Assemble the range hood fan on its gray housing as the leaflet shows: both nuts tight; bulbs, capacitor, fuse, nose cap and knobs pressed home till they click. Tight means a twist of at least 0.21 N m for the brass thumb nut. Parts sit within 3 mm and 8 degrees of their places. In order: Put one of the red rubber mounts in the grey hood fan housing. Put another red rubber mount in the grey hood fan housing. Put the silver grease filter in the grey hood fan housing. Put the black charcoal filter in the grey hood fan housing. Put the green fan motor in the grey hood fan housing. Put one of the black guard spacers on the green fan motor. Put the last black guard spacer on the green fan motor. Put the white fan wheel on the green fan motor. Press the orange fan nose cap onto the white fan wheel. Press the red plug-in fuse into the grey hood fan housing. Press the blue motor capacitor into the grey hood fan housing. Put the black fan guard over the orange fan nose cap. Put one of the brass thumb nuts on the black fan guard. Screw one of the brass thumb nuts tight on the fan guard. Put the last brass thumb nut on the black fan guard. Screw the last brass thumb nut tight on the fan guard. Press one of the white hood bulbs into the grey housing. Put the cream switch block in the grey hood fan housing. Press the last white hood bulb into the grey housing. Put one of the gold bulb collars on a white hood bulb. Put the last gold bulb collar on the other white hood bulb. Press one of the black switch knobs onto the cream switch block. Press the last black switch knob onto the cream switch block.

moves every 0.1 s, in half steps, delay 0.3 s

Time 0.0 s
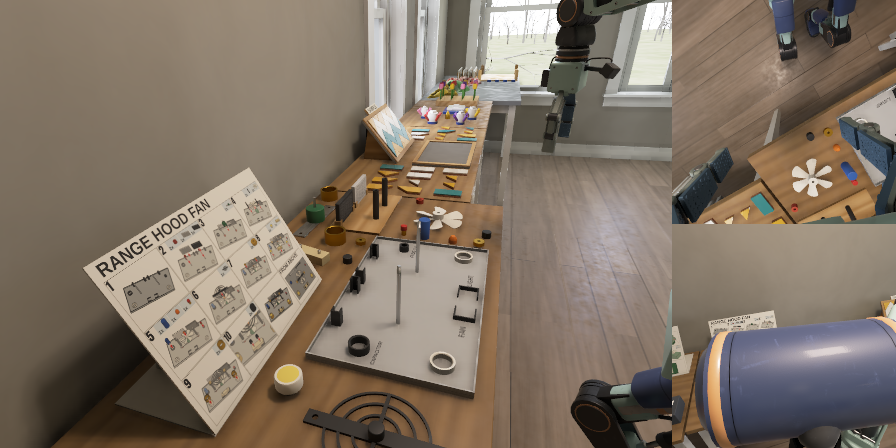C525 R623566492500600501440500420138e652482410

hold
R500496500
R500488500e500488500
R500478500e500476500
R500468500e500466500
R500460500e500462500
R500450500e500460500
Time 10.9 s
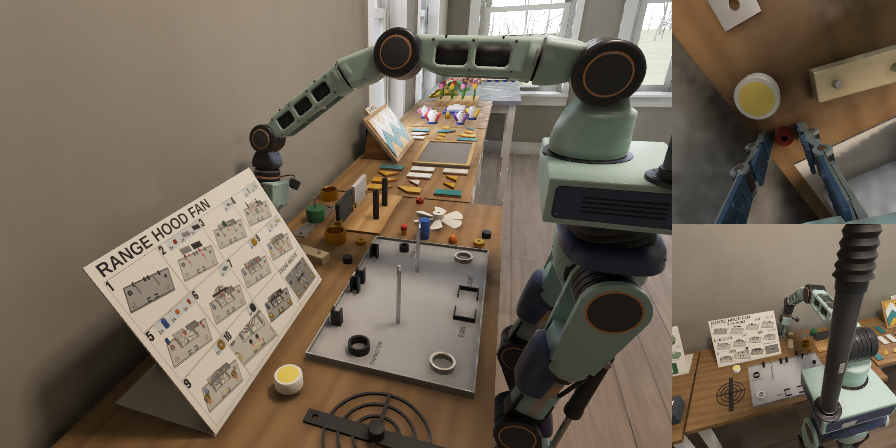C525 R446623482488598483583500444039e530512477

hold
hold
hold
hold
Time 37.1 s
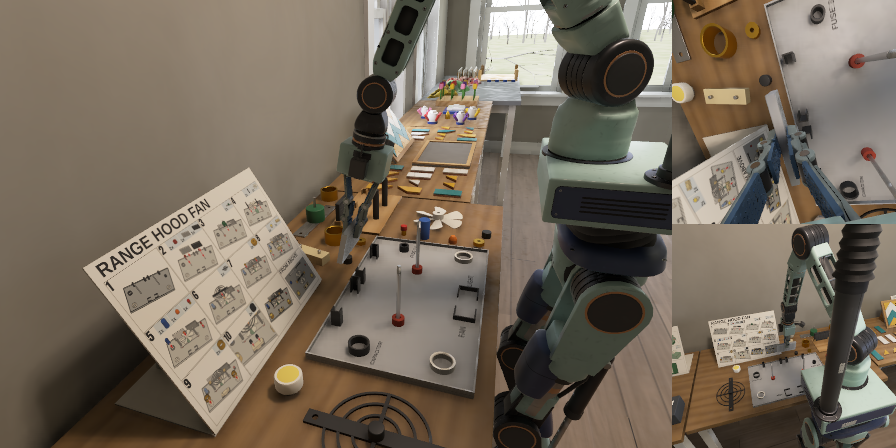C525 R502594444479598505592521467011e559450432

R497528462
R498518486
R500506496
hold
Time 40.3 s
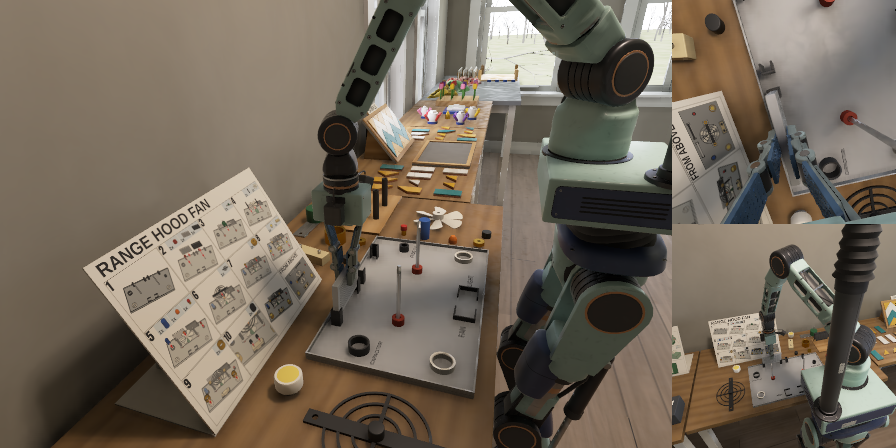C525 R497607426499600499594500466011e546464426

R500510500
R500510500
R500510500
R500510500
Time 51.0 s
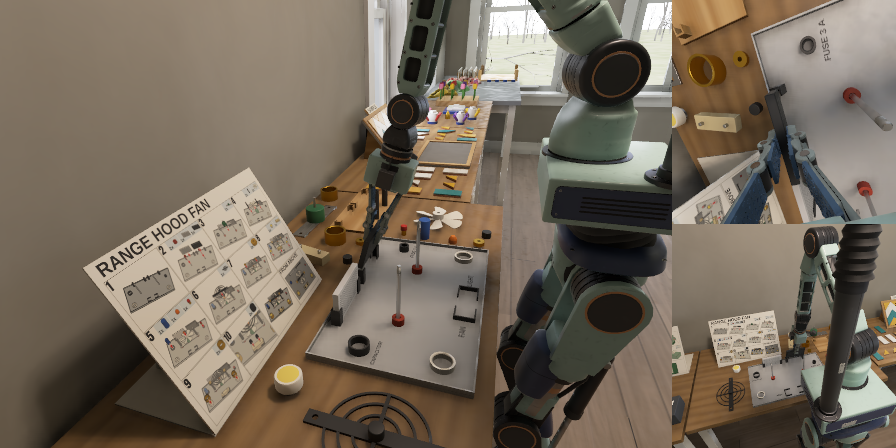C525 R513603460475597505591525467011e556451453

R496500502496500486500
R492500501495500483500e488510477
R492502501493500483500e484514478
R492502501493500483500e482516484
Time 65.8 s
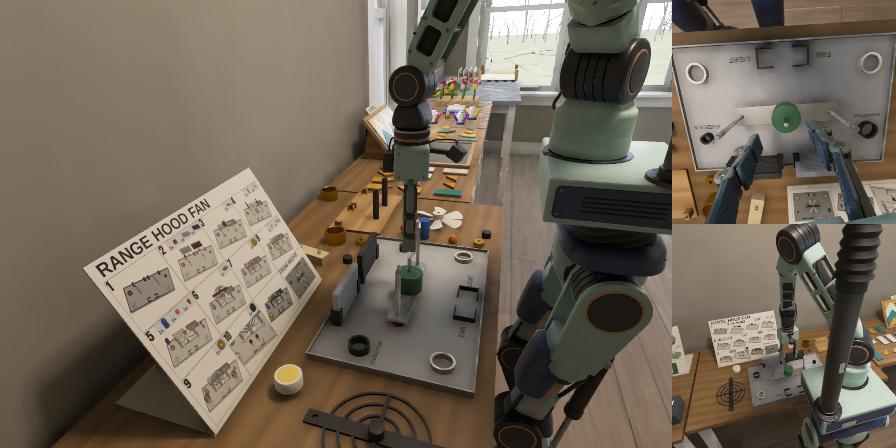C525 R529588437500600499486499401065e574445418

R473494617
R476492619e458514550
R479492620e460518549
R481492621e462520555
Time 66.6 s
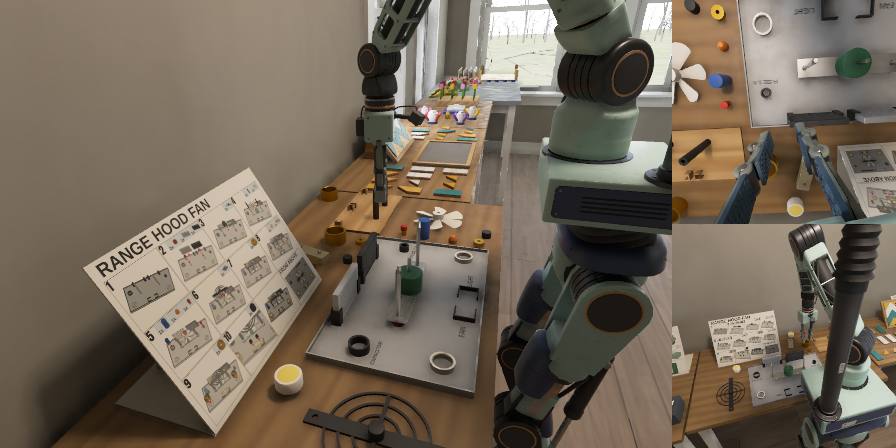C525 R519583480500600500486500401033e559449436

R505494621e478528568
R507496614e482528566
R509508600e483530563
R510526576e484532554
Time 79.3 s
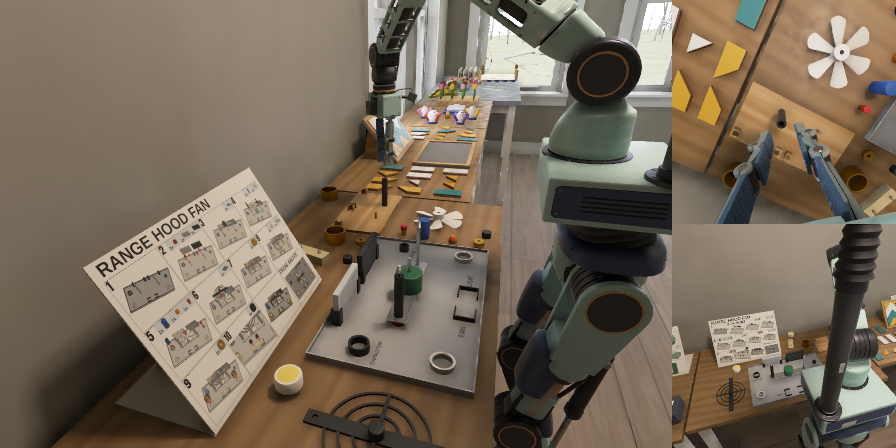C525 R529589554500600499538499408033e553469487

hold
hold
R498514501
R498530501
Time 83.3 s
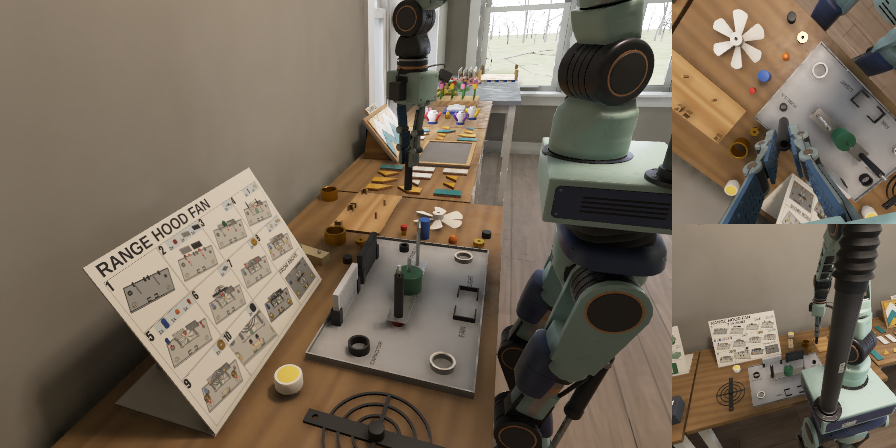C525 R536565478499600501561502421017e588434445

R504504446497494499500
R503530471
R501552487
R498554496
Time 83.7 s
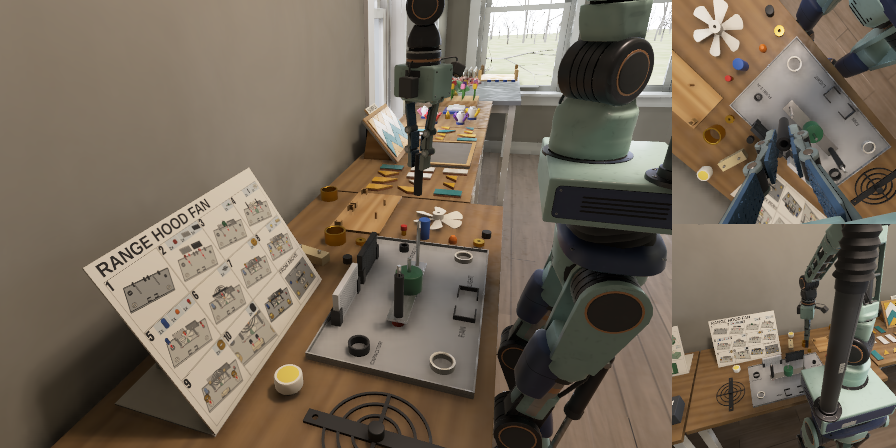C525 R538561458499600501567501426017e601431444

R498542501
R501520502
R503506501
hold
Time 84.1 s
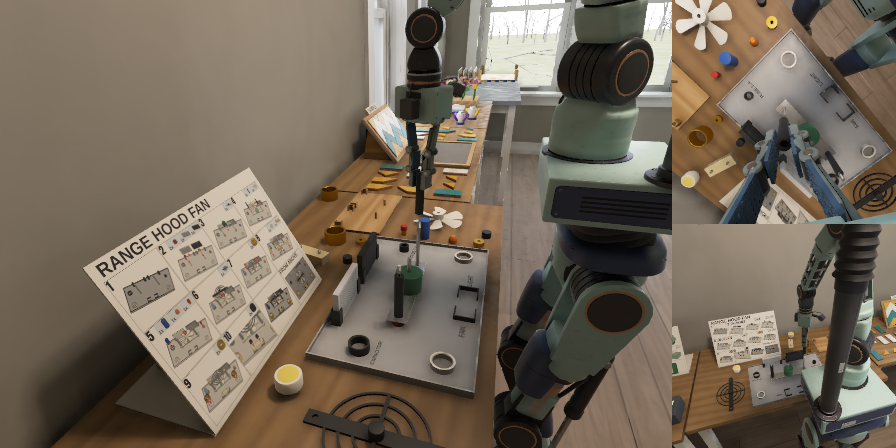C525 R538571456500600500567500426017e593433441

R500500500
hold
R499504498
R501510497499500498500
R502512499
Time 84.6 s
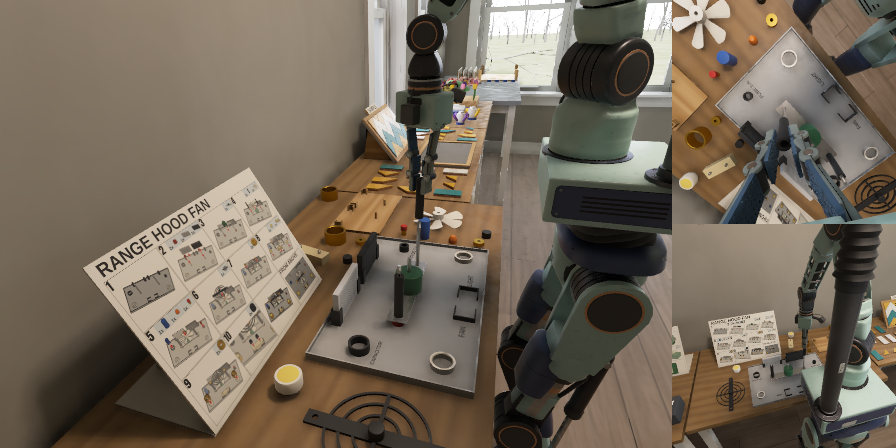C525 R538573456499600500567501426017e590433441

R498510501
R500510500
R500510500
R500510500
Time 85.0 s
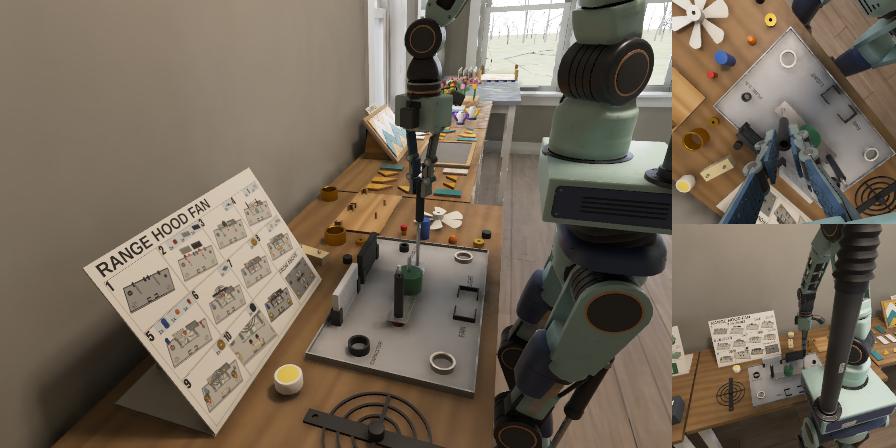C525 R538574456500600500567500426017e588434440

R500510500
R500512500
R500512500
R500510500e489506489
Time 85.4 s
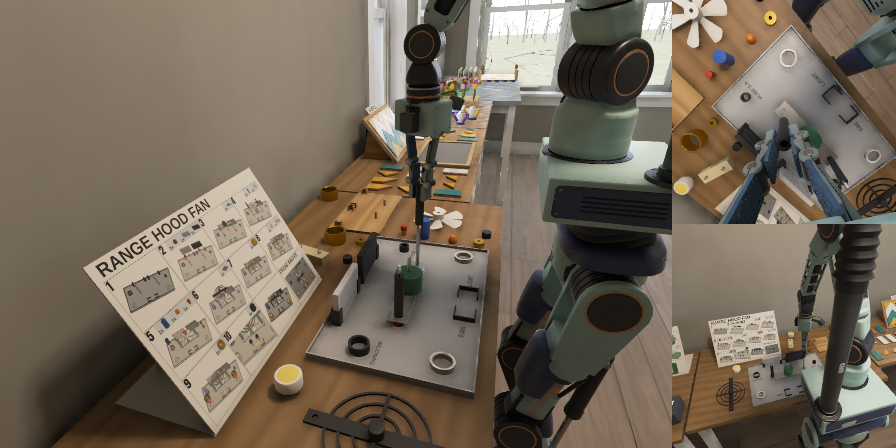C525 R538576456500600500567500426017e586435440

R500508500e491506489
R500506500e492504497
R500504500
hold
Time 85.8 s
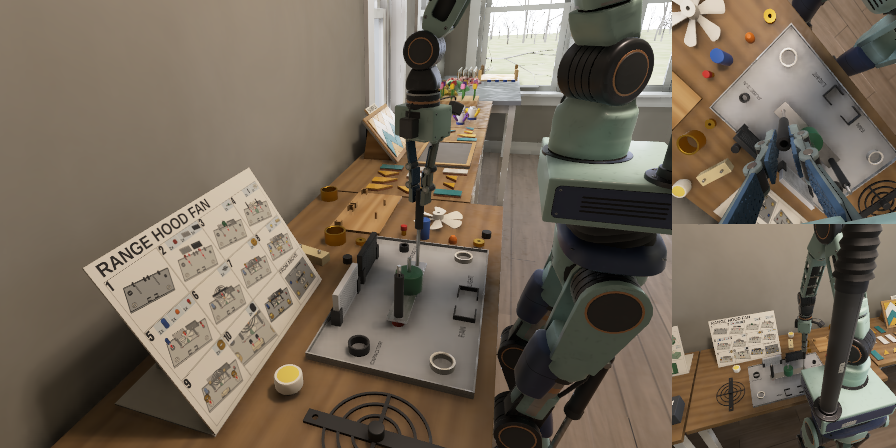C525 R538579456500600500567500426017e583436439

hold
R500518500
R500538500
R500558500502500499500
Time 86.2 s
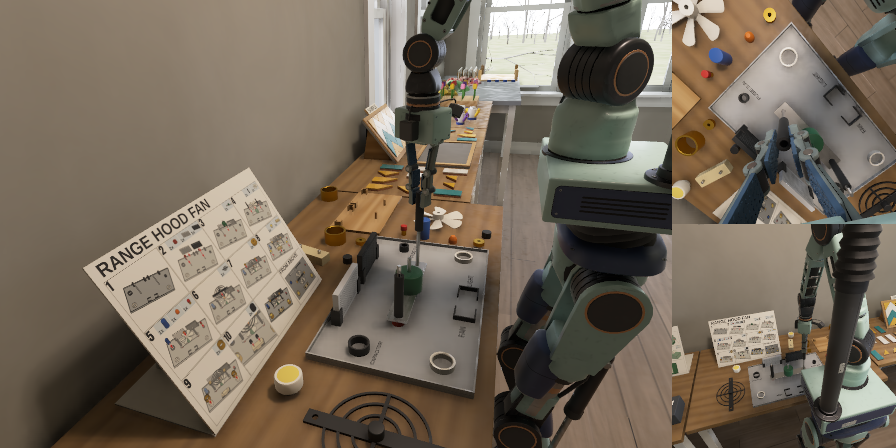C525 R538580456500600500567500426017e582436438

R500566500
R500568500
R500560500
R500544500
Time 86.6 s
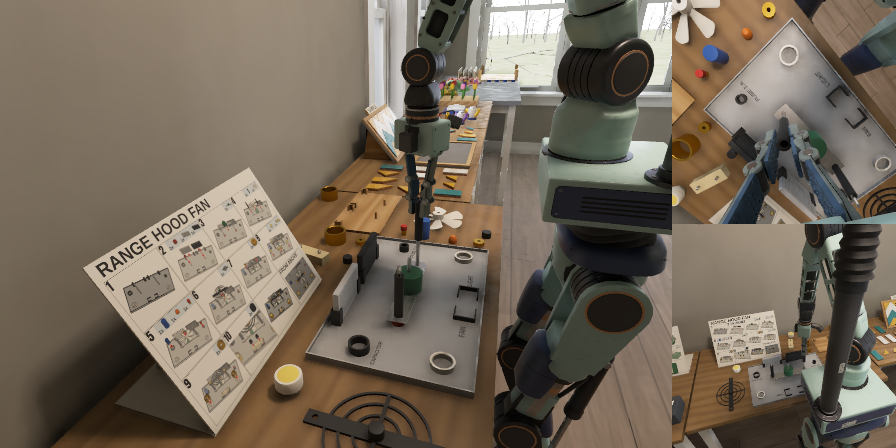C525 R538587456500600500567500426017e574440438

R500528500
R502512499
hold
R500500500
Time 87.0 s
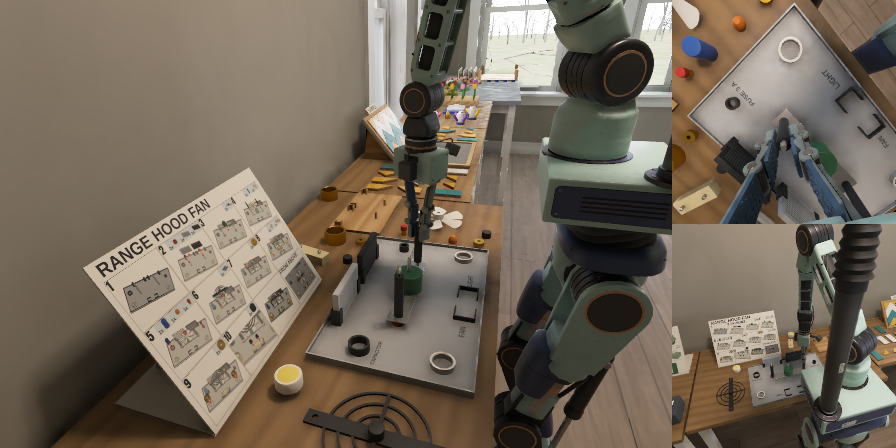C525 R538601456501600501567500426017e561447442

hold
R500500500500500500511
hold
hold
hold
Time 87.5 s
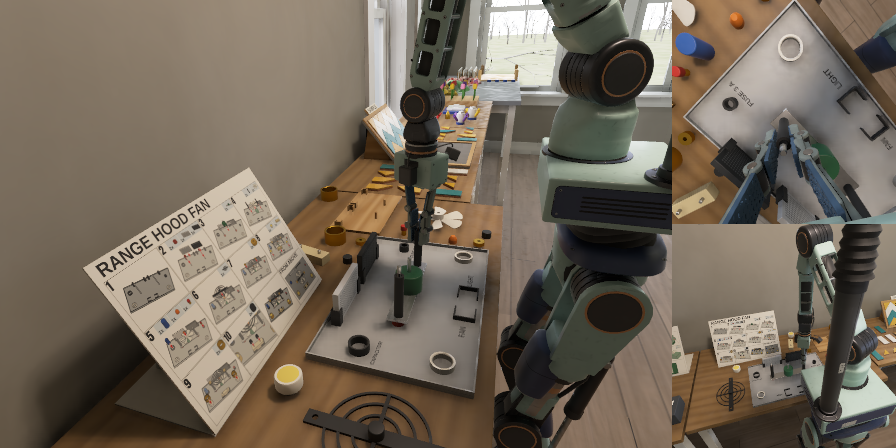C525 R538602456500600501567500426017e560448443

R500496500
R500474500
R500448500
R500420500
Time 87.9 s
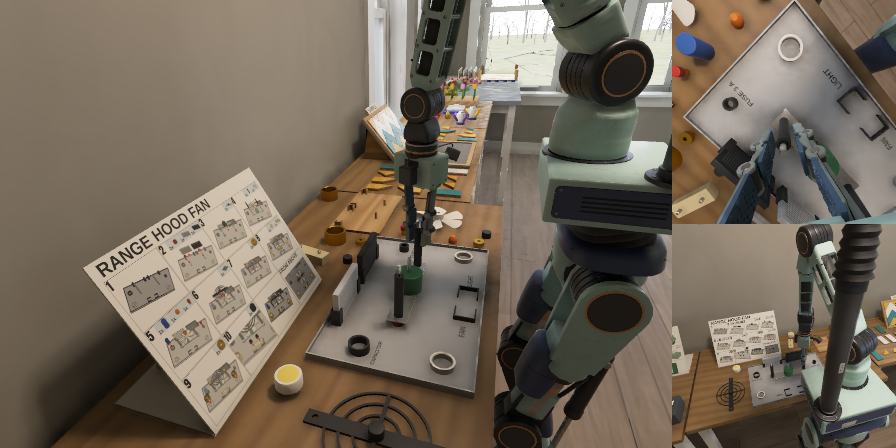C525 R538602456500600501567500426028e560448443

R501408502
R506422510500502500500
R511444526500506500520
R518476549499510498500
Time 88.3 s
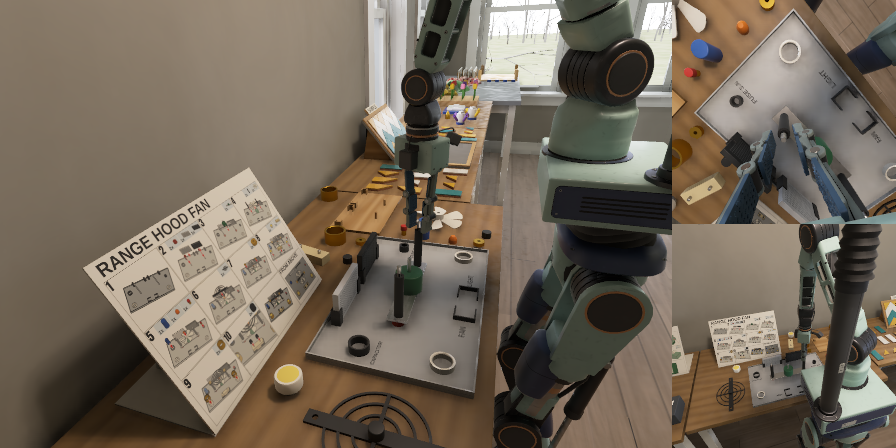C525 R538591456500600500567500426028e570442439

R526502567499514498500
R533522588502518499500e471510525
R539530603502522499500e461516536
R541532609500524500500e458520555
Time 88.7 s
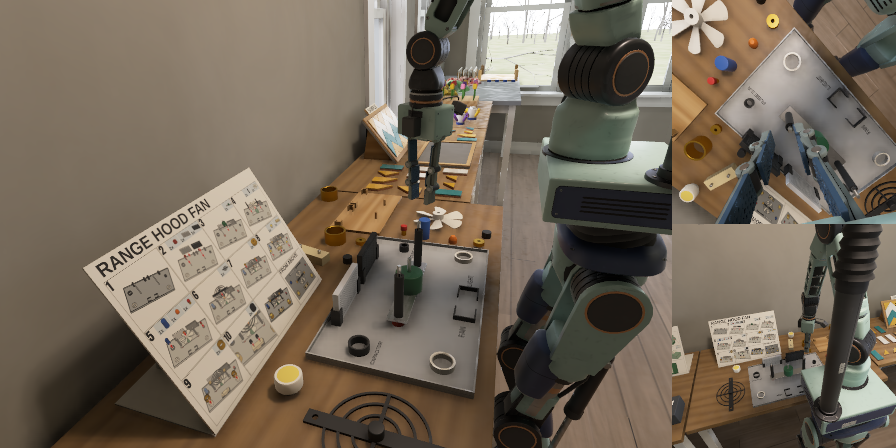C525 R540579462499600500564500423035e584436441

R543534614500524500500
R545536613502524499500
R542534610502524499500
R542534610502524499500
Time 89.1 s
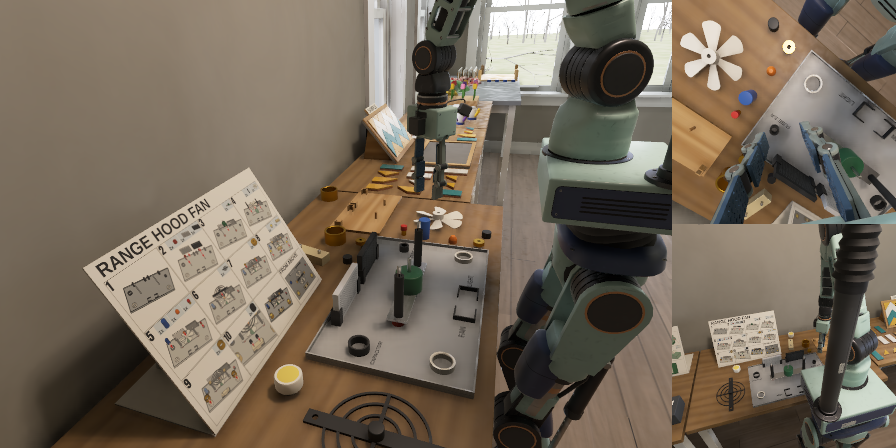C525 R548585483499600500551500414048e576439450

R544534610503522501500
R540540600503520501500e486542580
R534548587502518499500
R521560556502512499500
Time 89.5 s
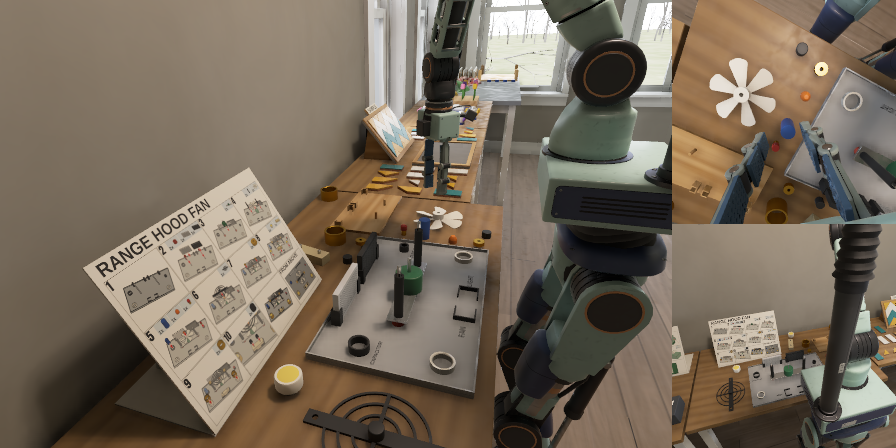C525 R557592508500600499535499406048e570445468

R510568528503508501500
R503562512
R499544503
R499524498
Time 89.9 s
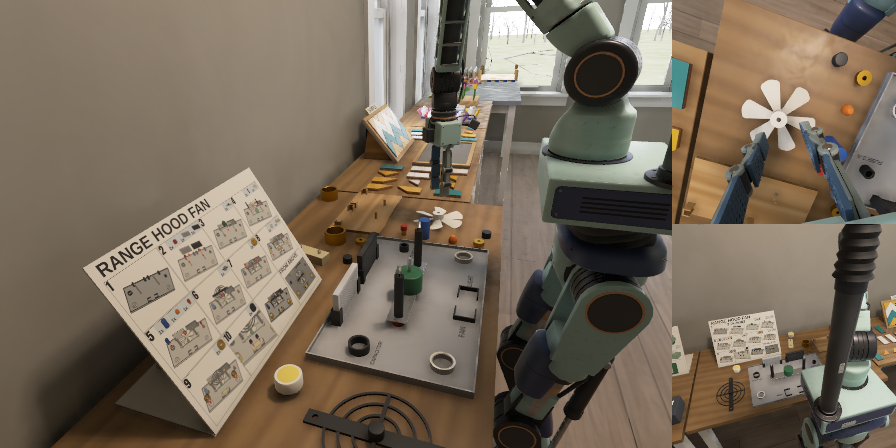C525 R564603526500600499523499403048e566456486

hold
hold
hold
R500516500
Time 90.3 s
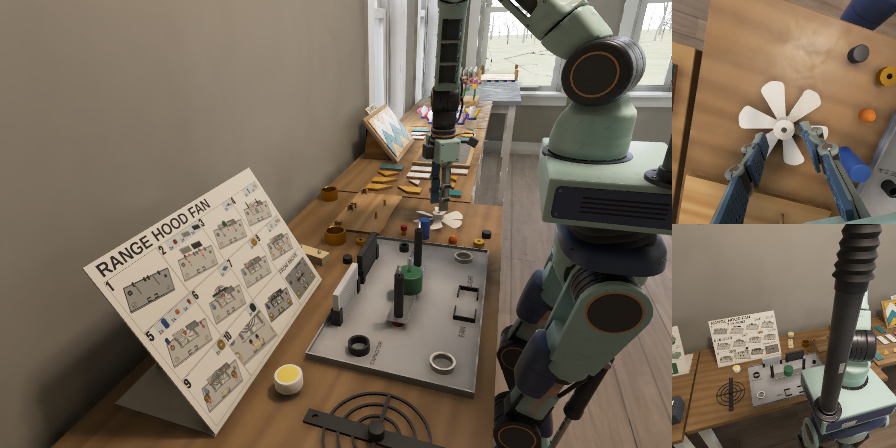C525 R565613528500600500521500402048e566462494

R500532500
R500536500
R500528500
R500514500500500500500
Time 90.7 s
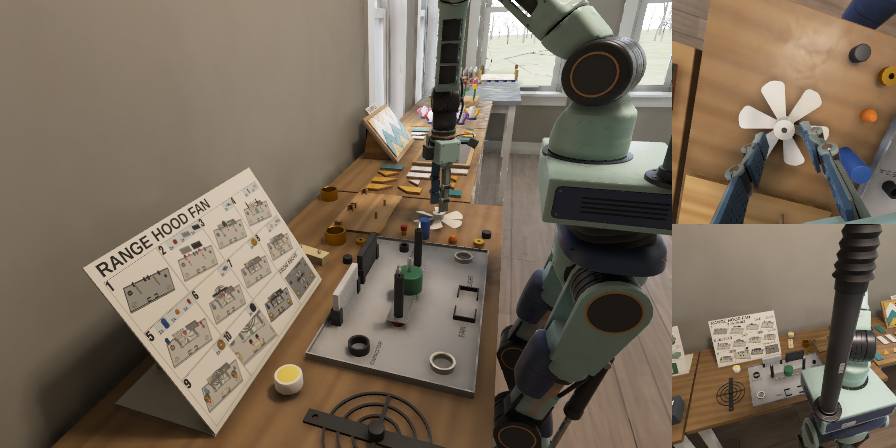C525 R565615528499600501521501402048e566463495

hold
hold
R500500500500500500472
hold
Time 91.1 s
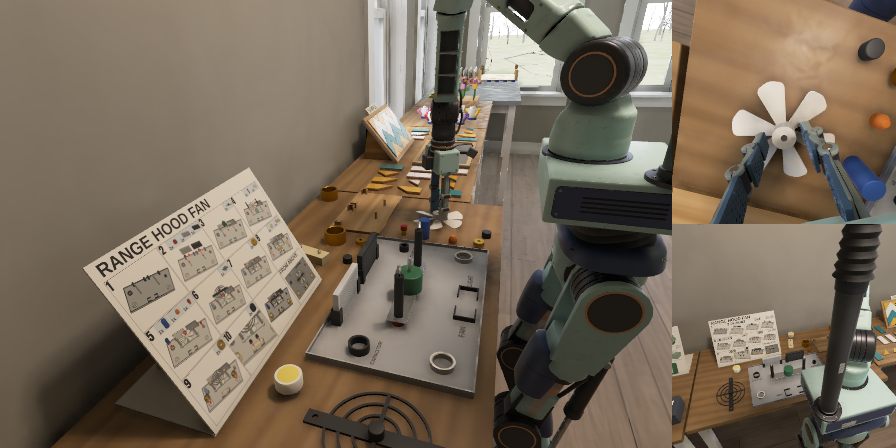C525 R565621528500600500521500402048e566467500

hold
hold
hold
hold
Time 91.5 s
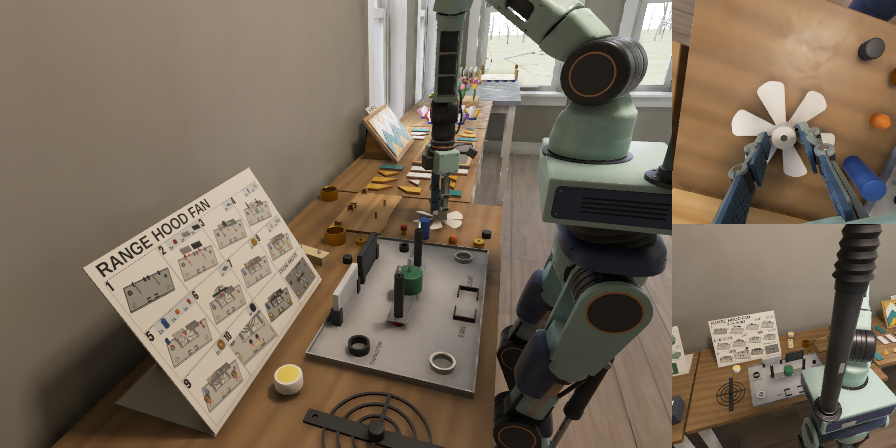C525 R565621528500600500521500402037e566467500

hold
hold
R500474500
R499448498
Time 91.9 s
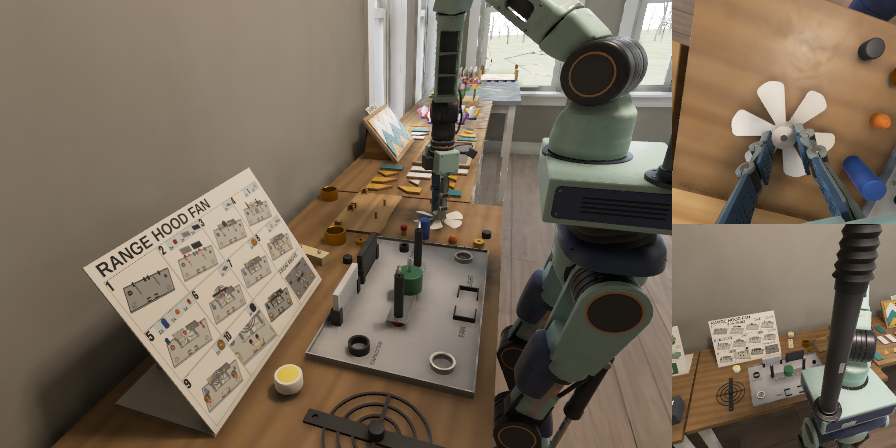C525 R565621528500600500521500402029e566467500

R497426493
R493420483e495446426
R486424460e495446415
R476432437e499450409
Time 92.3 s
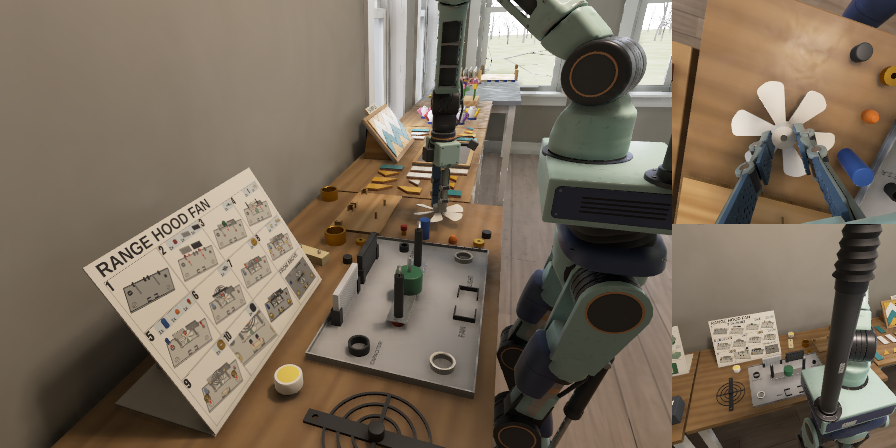C525 R565613527499600500521501402030e566463496

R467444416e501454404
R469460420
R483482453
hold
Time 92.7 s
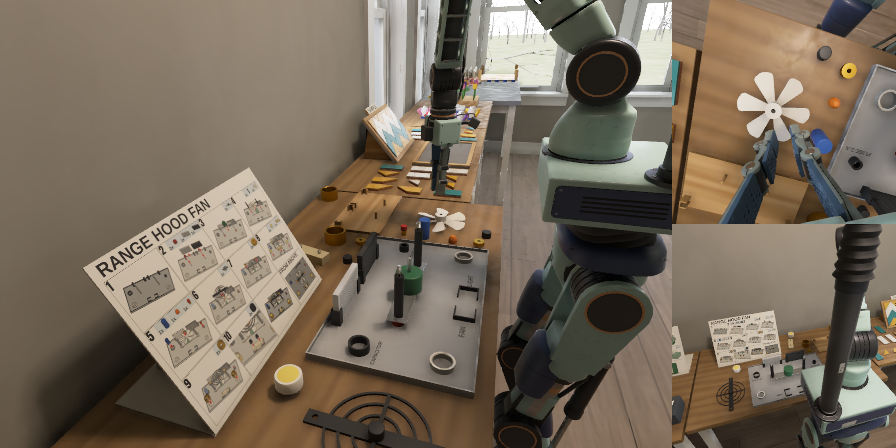C525 R560596515499600501521501402020e567448473

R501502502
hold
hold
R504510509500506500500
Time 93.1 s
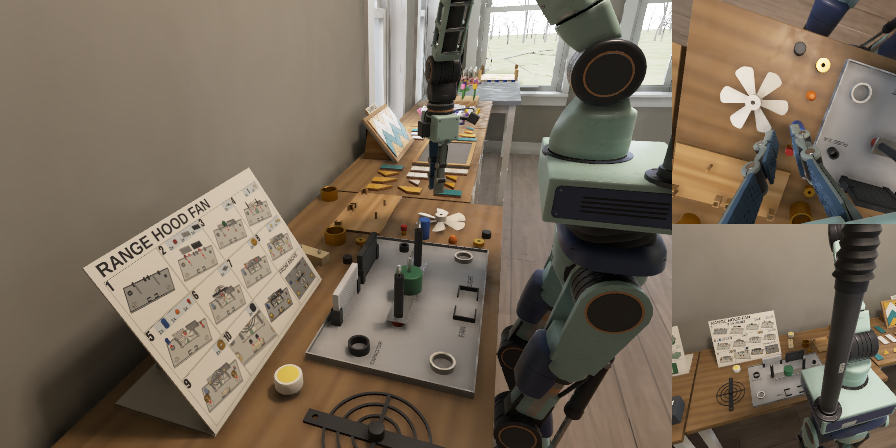C525 R558593509500600500521501402020e568446467

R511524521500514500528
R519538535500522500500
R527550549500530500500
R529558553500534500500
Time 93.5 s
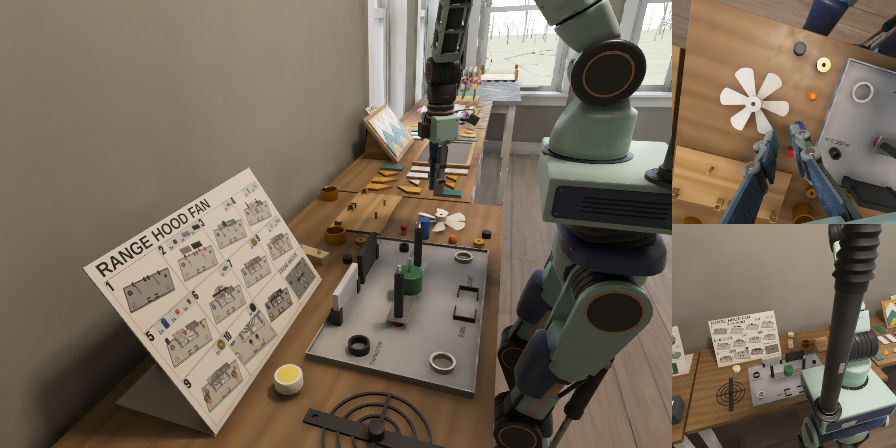C525 R558595510500600500518500402020e567447469

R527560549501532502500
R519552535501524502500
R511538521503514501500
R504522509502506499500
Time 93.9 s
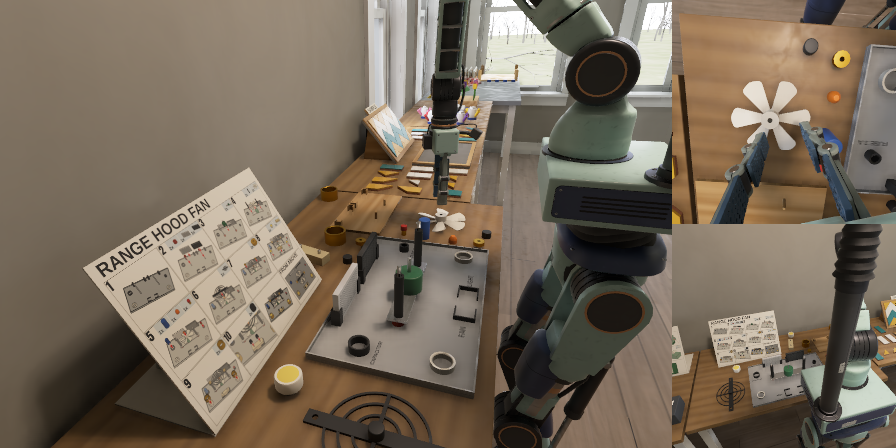C525 R564606520500600500495500400048e564455482

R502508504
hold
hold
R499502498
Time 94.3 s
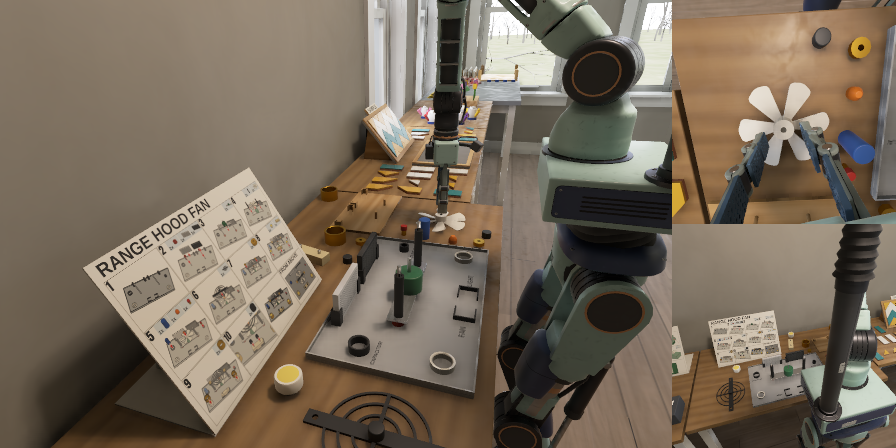C525 R566613524500600500486500401048e564462492

R499516498
R500530500
R498532501e503524527
R500528500e503520523
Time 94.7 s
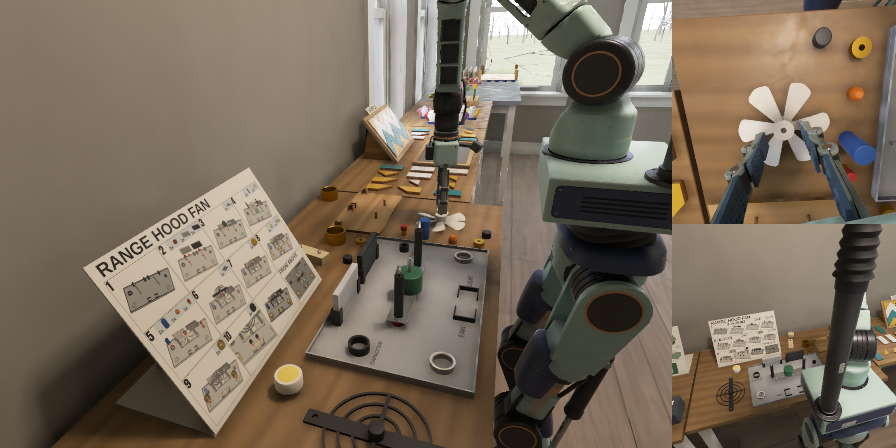C525 R566614524500600501486501401048e564462492

R500514500501500502500e504510514
R500504500e502502506
Re501500502
R500500500500500500472
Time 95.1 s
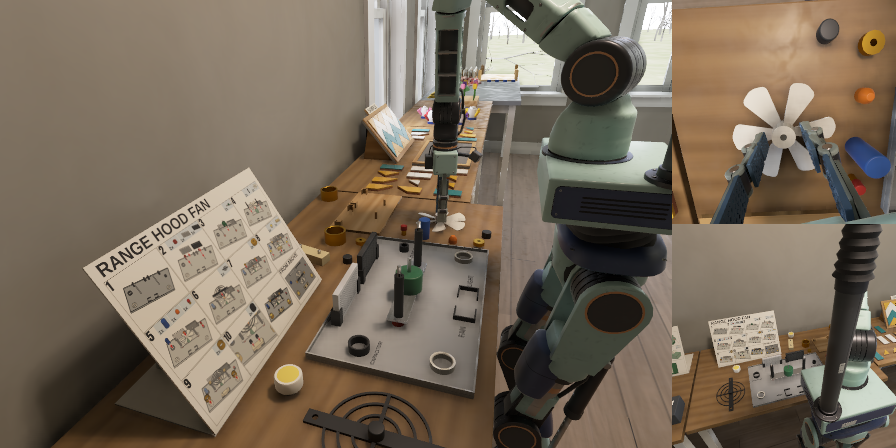C525 R566621524500600500486500401048e564467497

hold
hold
hold
hold
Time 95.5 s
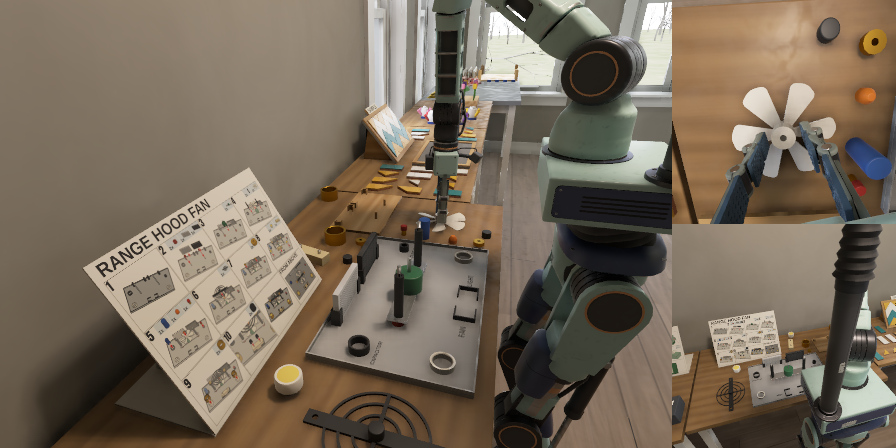C525 R566621524499600501486500401043e564467498

hold
hold
hold
R500472500
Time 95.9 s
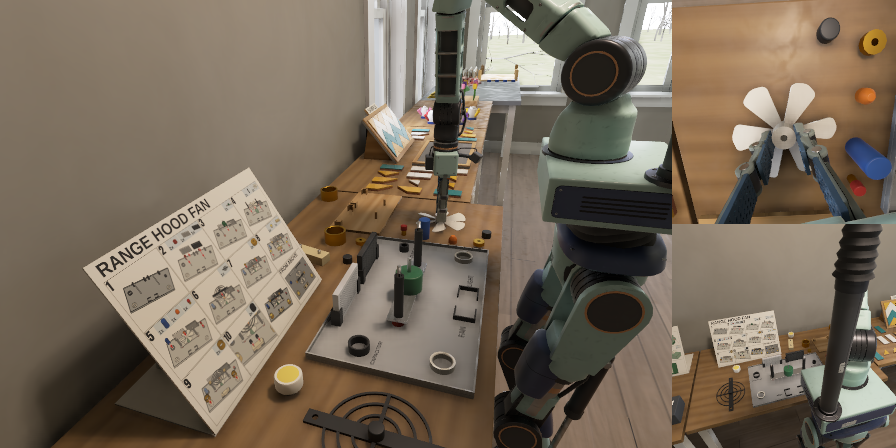C525 R566621524499600501486500401030e564467498

R499442498
R496420491
R493414479
R481416454
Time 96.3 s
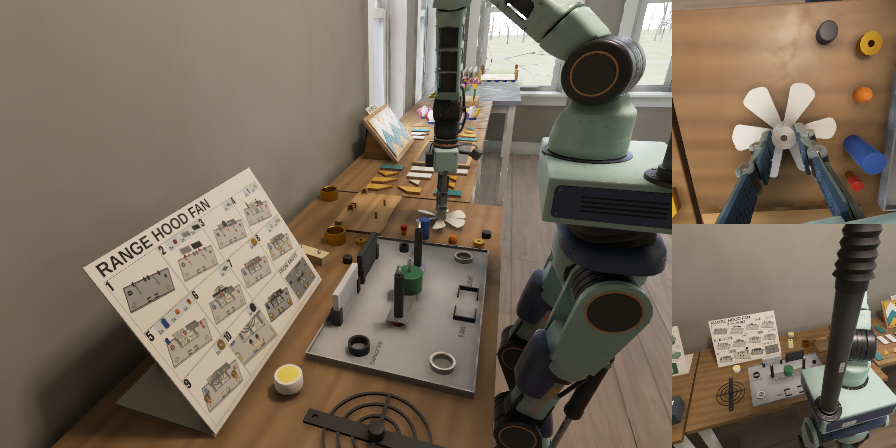C525 R566616524499600501486501401030e564465496

R470428424499502498500
R461440401
R456448390497502499500
R455452389497502499500
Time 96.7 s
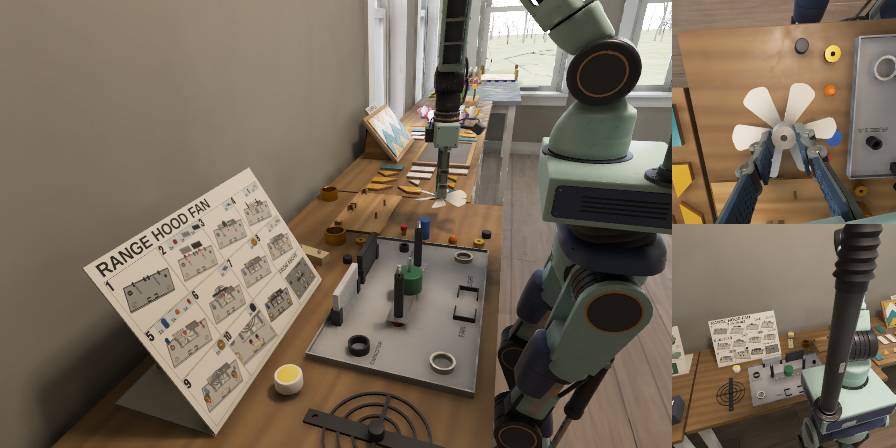C525 R562597515499600501486501401030e566449473

R452454386e536468394
R453458383500502500500e541472402
R453462383e548478419
R451474384497502499500e540486435
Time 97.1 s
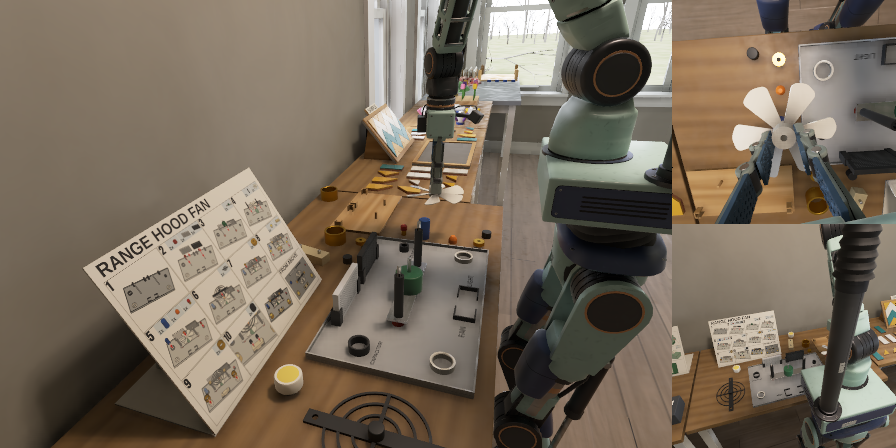C525 R552586491499600500484500401030e572441449

R452486381e526496443
R451494382498502501500e514502444
R450498380
R451506384498502501500
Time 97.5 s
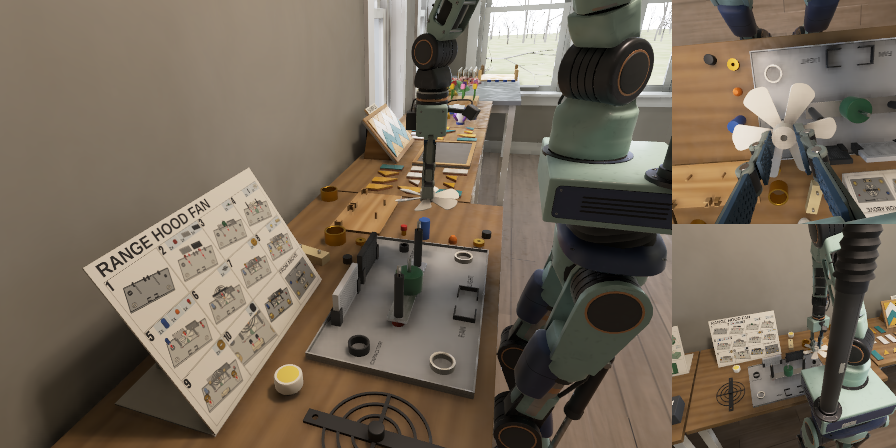C525 R544580468500600501483501401030e580437437

R455516393498502501500
R467538421498502501500
R480554452
R491556480
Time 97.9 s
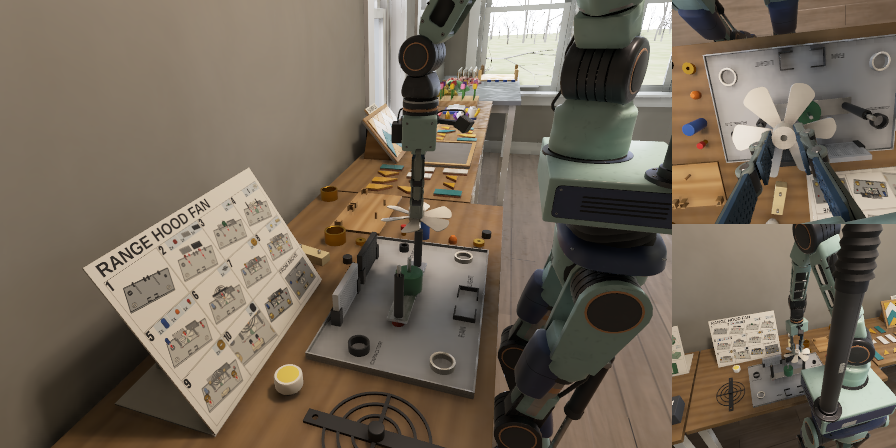C525 R534581443500600501482501402030e581439424

R498548494
R498528501e474516500
Re491506499
hold
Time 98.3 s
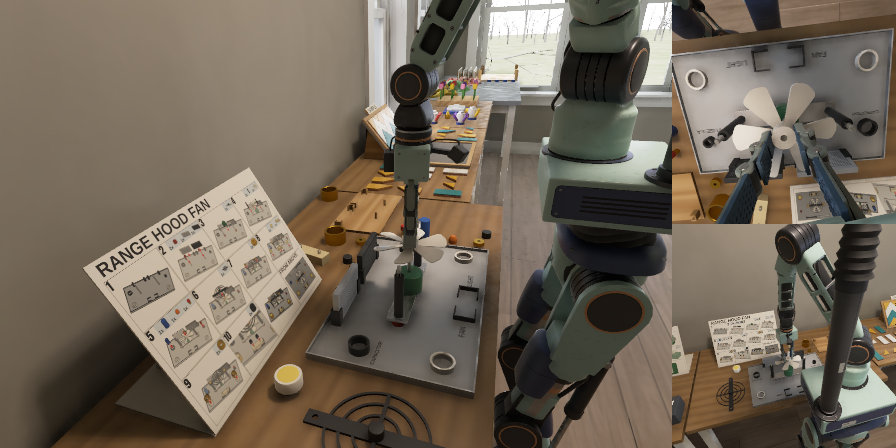C525 R530591433500600501481501402030e573445416

hold
R500502500
R500506500
R501508502498502501500
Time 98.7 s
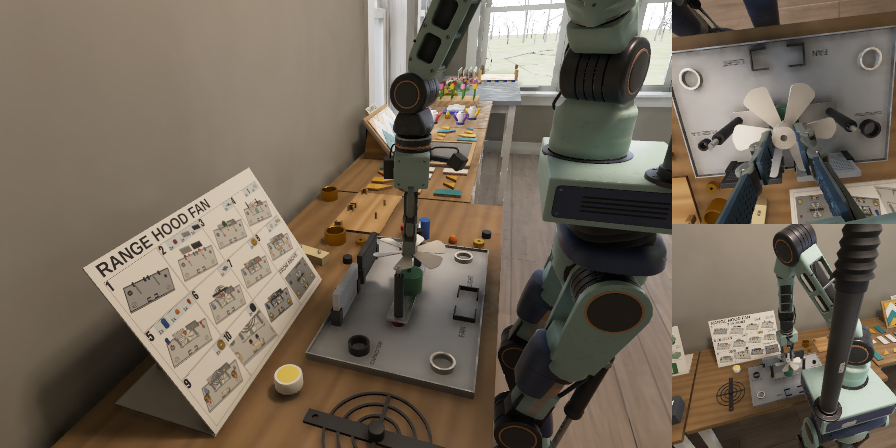C525 R530593433499600500481500402030e570447416

R501510502
R501510502
R500510500
R499510498
